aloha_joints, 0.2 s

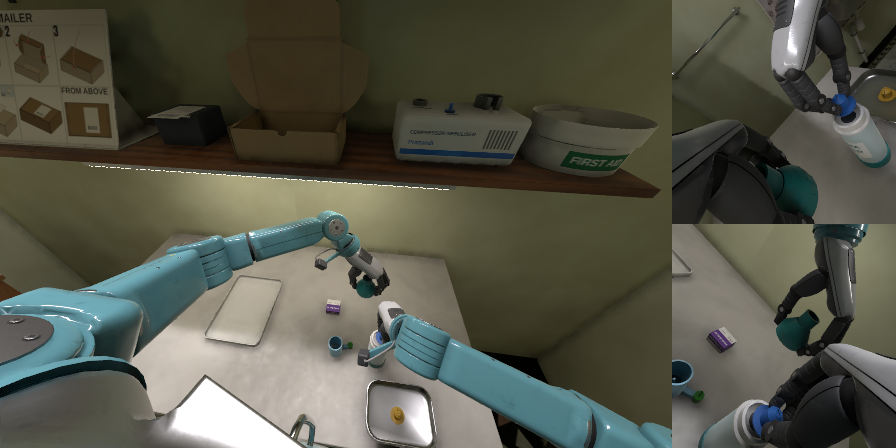R joints 52 16 -86 107 17 -78 66, 382 41 961, 0 0 -100, 91 41 0, 10, tips 15 33 125, 21 60 127, 4 55 125. L joints 52 34 -61 81 84 -62 -48, 479 125 970, 0 0 -100, -17 98 0, 45, tips 15 -16 124, 21 -76 125, 4 -77 125. Torso joints 447. Base. Camera 106 37 1514, 69 34 -64, 44 -90 0
[0.909, 0.591, -1.060, 1.422, 1.462, -1.079, -0.830, 0.47, 0.015, -0.016, 0.124, 0.021, -0.076, 0.125, 0.004, -0.077, 0.125, 0.906, 0.273, -1.498, 1.867, 0.297, -1.360, 1.159, 0.10, 0.015, 0.033, 0.125, 0.021, 0.060, 0.127, 0.004, 0.055, 0.125, 0.447, 0.000, 0.000, 0.000]

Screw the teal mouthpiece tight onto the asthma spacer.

[0.910, 0.591, -1.060, 1.423, 1.462, -1.079, -0.830, 0.32, 0.018, -0.050, 0.114, 0.020, -0.054, 0.120, 0.005, -0.063, 0.121, 0.895, 0.261, -1.503, 1.832, 0.284, -1.335, 1.157, 0.00, 0.018, 0.048, 0.120, 0.020, 0.047, 0.122, 0.004, 0.053, 0.124, 0.447, 0.000, 0.000, 0.000]
